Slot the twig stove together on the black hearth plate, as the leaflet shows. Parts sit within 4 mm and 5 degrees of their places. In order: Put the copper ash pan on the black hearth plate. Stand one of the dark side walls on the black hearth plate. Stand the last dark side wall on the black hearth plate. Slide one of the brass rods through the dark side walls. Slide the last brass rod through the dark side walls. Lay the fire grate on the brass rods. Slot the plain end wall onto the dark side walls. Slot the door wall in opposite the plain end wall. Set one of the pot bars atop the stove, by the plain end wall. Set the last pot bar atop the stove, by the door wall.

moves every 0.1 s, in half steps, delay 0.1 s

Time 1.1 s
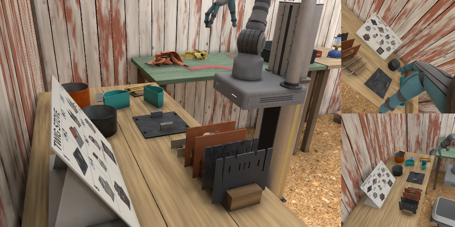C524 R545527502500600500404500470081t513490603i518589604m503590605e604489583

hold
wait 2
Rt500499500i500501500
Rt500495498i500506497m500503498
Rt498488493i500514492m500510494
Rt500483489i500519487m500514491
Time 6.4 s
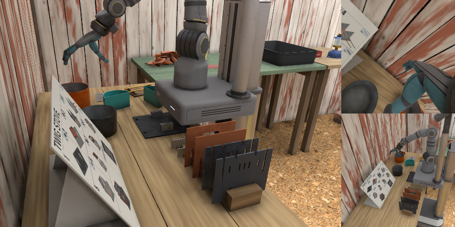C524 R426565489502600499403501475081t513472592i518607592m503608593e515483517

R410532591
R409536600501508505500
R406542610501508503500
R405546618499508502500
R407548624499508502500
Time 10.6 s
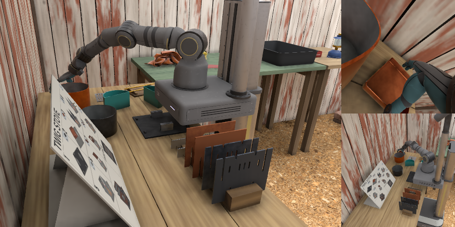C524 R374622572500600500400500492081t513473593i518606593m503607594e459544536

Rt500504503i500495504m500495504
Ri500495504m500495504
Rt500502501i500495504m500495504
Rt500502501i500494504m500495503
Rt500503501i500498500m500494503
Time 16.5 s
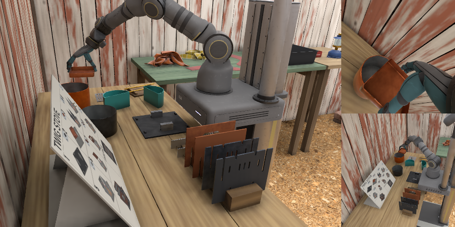C524 R411586547499600500403499477081t513483600i518594601m503593604e497513509

B451549499
B450551499
Rt500520505 B450551499
B450550500
B452548500
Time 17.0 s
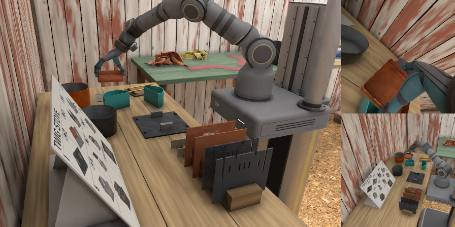C524 R442586533499600500403499477081t513483600i518594601m503593604e525513497

B455545500
B458542499
B462538499
B467533500
B473527500
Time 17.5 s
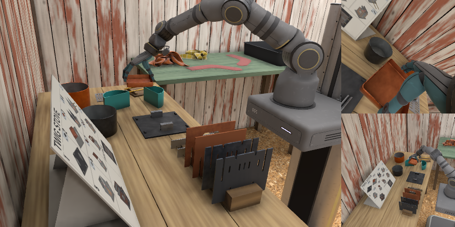C524 R475586519499600500403499477081t513483600i518594601m503593604e560513482

B479521500
B485515500
B491509500
hold
Rt498520505
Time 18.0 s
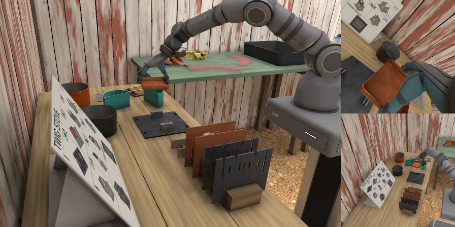C524 R486586514499600500403499477081t513483600i518594601m503593604e569513478

hold
hold
hold
R508512486500496500500
R517530471500492500500
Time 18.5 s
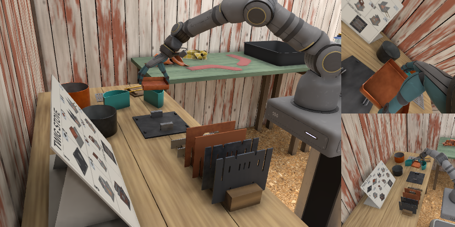C524 R486586514499600500403499477081t513483600i518593601m503593604e569513478

R526558451500486500500
R533582440500482500500
R534592439500482500500
R533592443500482500500
R525576457
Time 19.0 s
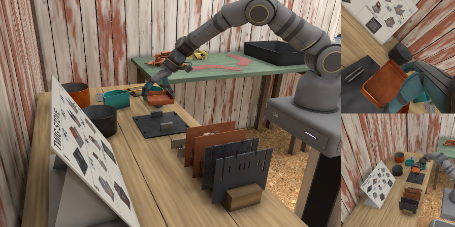C524 R491602503499600500406499467081t513483600i518593601m503593604e569513477

R516560472500492500500
R508536486
hold
hold
hold
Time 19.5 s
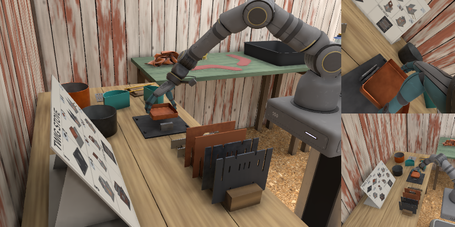C524 R494610500499600500407499463081t513483600i518593601m503593604e568515477

hold
R499512502500498500500
R499524502
R499532502
R499532502500498500500
R499532502e487524502
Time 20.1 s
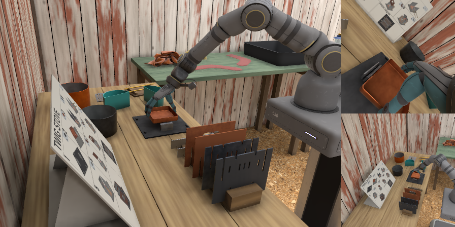C524 R493614500499600500407499462081t513483600i518593601m503593604e566517478

R500532500
R500528500t499519505
R502524501
R502516501
R500512500
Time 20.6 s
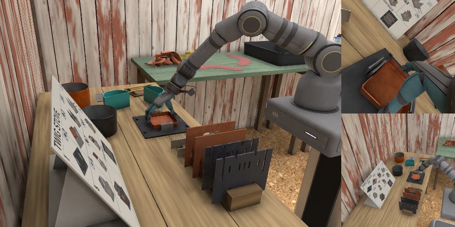C524 R494620500499600500408499462081t513483600i518593601m503593604e564521479

hold
hold
hold
R500500500
hold
hold
hold
R500498500
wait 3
Rt499519505i500487504
R500500500t499509503i500494502m500494501
Rt500499500i500501500m500501500
Rt500499499i500501499m500501499
Rt500498499i500501499m500501499
Rt500498498i500501498m500502498
Rt500497498i500503498m500503498
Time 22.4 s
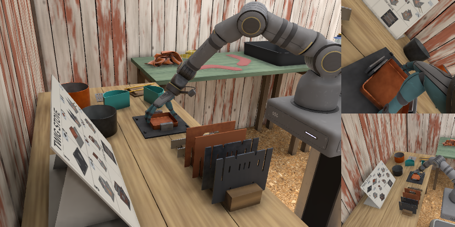C524 R494620500499600500408499462081t513480599i518595600m503595603e564521479

Rt500494495i500509494m500509494
Rt498497497i500508496m500507495
Rt500499498i500505497
Rt500501500i500500501
R498498499
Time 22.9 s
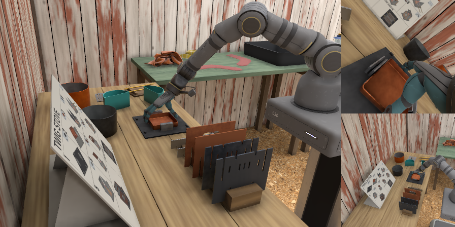C524 R494620500499600500408499462081t512476595i518603595m503603597e564521479

R498496499
R499484497
R501470498
R501454498
R500446500
R499448502
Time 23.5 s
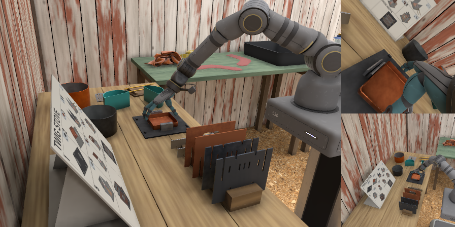C524 R493615500499600500408499462081t512477595i518602596m503603597e566518478

R499458502
R500472500
hold
hold
hold
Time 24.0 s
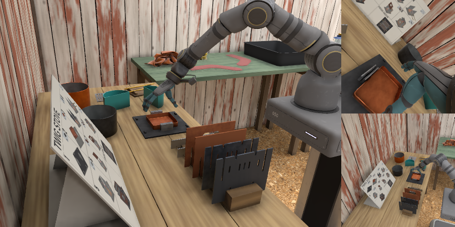C524 R493608500499600500408499462081t512477595i518602596m503603597e568514477

hold
Rt501500500i500499500
Rt501503503i500496503m500498502
Rt501507505i500492506m500493505
Rt499511507i500490507m500489507
Rt502510505i500490505m500489506
Ri500493503
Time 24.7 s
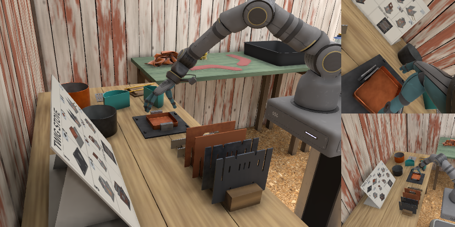C524 R493608500499600500408499462081t512484601i518594602m503595603e568514477

Rt500504502
Rt499502501
hold
Rt500502501i500498501m500499500
R500480500t500507501i500490501m500493500
R501450498t500512501i500485501m500488500
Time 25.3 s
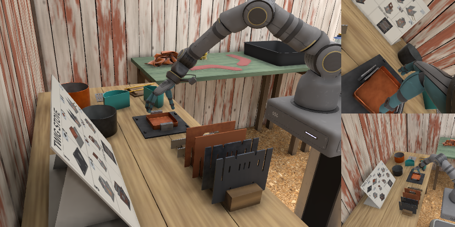C524 R493608500499600500408499462081t513490603i518588604m503589605e568514477

R504412489500496500500t500512501i500487500m500487500
R511380477500490500500i500489499m500488500
R525372450499476502500t500506499i500488500m500488500
R542386420498462503500t500503498i500487500m500488500
R557412390495450504500t500507499i500488500m500488500e565436468
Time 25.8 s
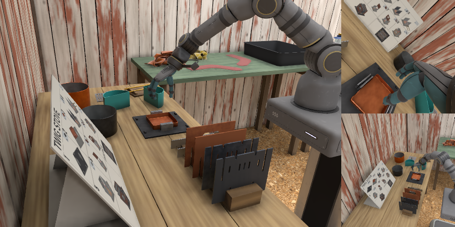C524 R495591497498600500410499457054t513504605i517569605m503572605e574505474

R567438373495440504500t500510500i500495500m500488500
R572458361495434504500t500512500i500496500m500495500
R574470358494432503500t500511500i500497500m500495500
R575480356494432503500t500501500i500499500m500499500
R574486353494432503500t500506499i500494499m500495499
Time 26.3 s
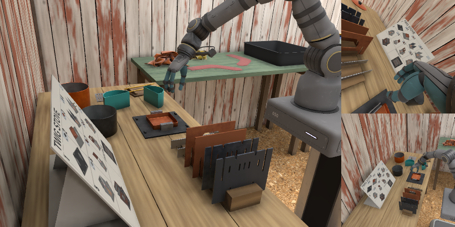C524 R509577469496600495437494423027t513518605i517557605m503558605e589492468

R574490353494430503500t500502500i500499500m500498500
R574494353493430500500t500505500
R573496355493430500500t500506499i500497500m500499500
R573500355491432499500t501516496i500490498m500495499
R575502356491432499500t500503500i500499500m500499500
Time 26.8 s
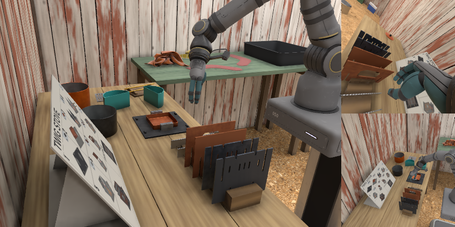C524 R524576439498599489481489402018t513523604i517554605m503555605e593490463

R575504356492432498500t500497501i500504501m500502501e491510460
R571510363492434498500m500503501e485516454
R566516372492438498500
R550526399494452499500
R533534431496468500500
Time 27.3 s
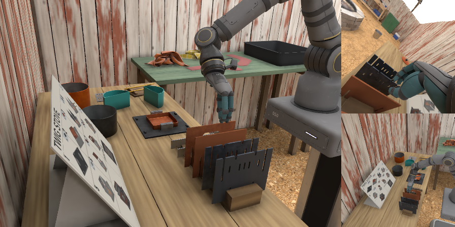C524 R539578411505599485526484405019t513524604i517555606m503555605e590493455

R518532464498484499500
R509520484498492499500
R502508497
hold
hold
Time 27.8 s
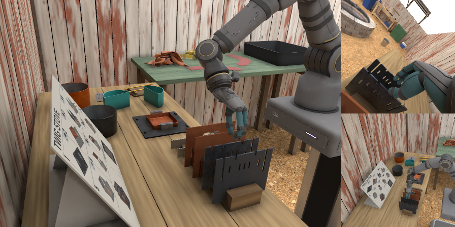C524 R542582404507599484536483408020t513523604i517555606m503555605e588495453

hold
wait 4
R500516504
R500532504
R500544504
R501544503
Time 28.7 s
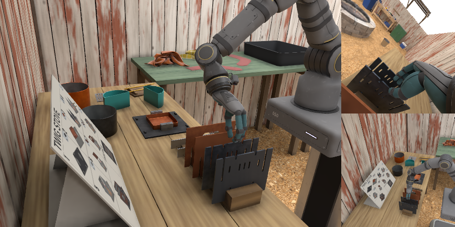C524 R542586405507598484536483408020t513523604i517555606m503555605e586497452

R501538503
R499530502
R499518502
hold
hold
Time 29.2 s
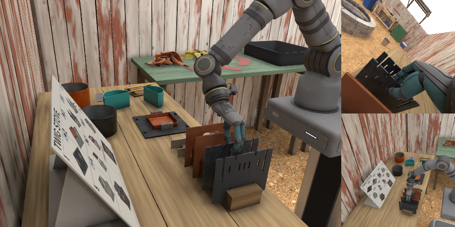C524 R542592405507598484536483408020t513523604i517555606m503555605e583499452

hold
Rt500503500i500496500m500497500
Rt500505500i500494500m500494500
Ri500494500
Rt500504500i500494500m500494500
Rt500504500i500494500m500494500
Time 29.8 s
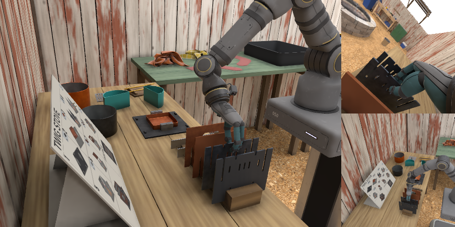C524 R542592405507598484536483408009t513528604i517549606m503550606e583499452

Rt500504500i500493500m500494500
Rt500504500i500494499m500494499
Rt500504500
Rt500506498i500495498
Rt502519492i499487495m501495497
Rt504530483i498480489m501490494
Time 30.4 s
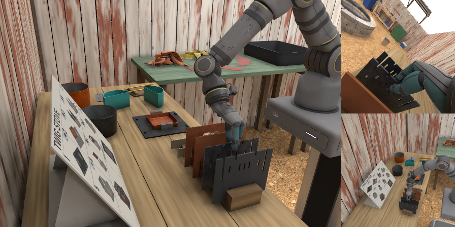C524 R542592405507598484536483408000t513531605i518543606m503544606e583499452

Rt504531481i497478487m501489493
Rt504532482i495476487m501487493
hold
hold
R499492502
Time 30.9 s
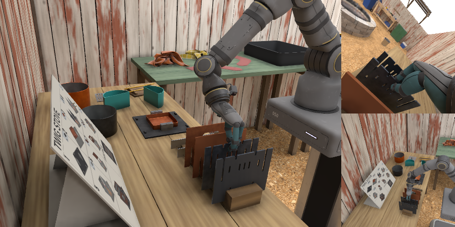C524 R542592405507598484536483408000t513533604i518542605m502542605e583499452

R499484502
R500468500
R500450500
R500424500
R499402502
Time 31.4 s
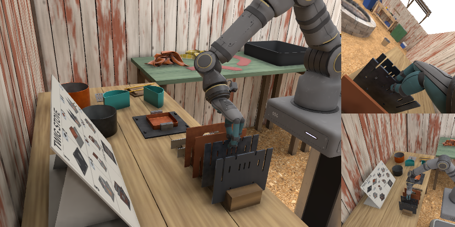C524 R542587405507599484536483408000t513532604i518541605m502542605e586497453

R499382502
R501374503
R501382503t505534481
R502400501
R500426500
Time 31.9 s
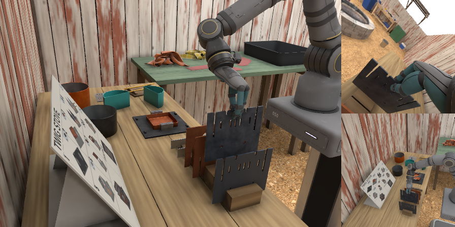C524 R542565405507599484536483408000t513532604i518541605m502542605e595490457

R500450500
R499472502
hold
hold
hold
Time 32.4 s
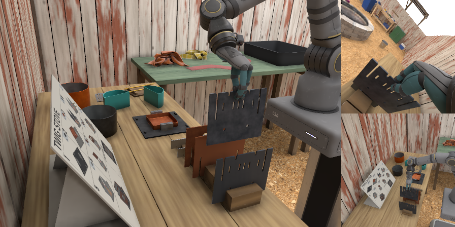C524 R542557405507598484536483408000t513532604i518541605m502542605e597489458

R525478512499500502500
R552462526498500503500
R580454537497500505500
R590460543
R577482538498500503500
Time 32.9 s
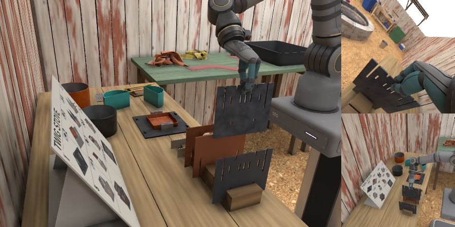C524 R551552409505598483536482409000t513532604i518541605m502542605e608484463

R556500528
R530508515
R514506508
hold
hold
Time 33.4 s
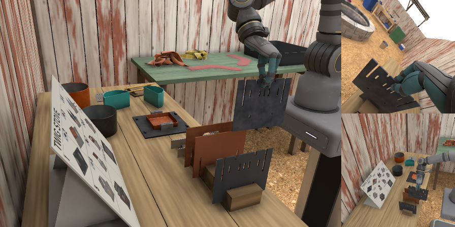C524 R560552413503598482537482409000t513532604i518541605m502542605e615483467

hold
hold
B502495500
B505486500
B508476500
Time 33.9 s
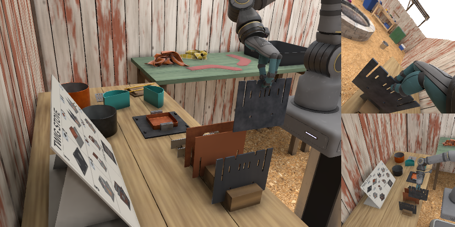C524 R560552414503598483537483409000t513532604i518541605m502542605e613483469

B511467500
B514458500
B517450500
B520444500
R496496502 B521440500
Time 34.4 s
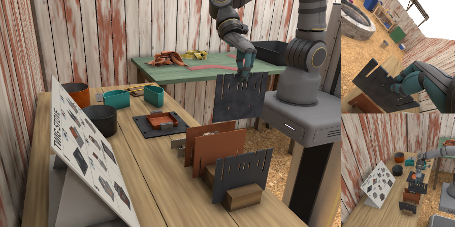C524 R545552431503598482537482409000t513532604i518541605m502542605e598483487

B522436500
B522434500
B523434500
B522436500
B521439500
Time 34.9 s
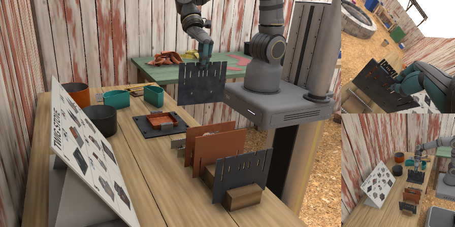C524 R521552459503598482537482409000t513532604i518541605m502542605e574483515

B519444501
B518450501
B515457500
B512465500
B509474500
